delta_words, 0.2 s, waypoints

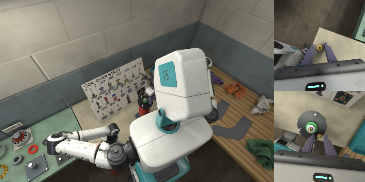R 127 832 546, 0 100 0, 70 0 71, 35. L -172 1057 228, -18 90 -39, -90 0 43, 38. Base. Camera 1856, 2 80 61, 100 -2 0

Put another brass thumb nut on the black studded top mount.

R right 0 tipaway 0 L right 0 close 29
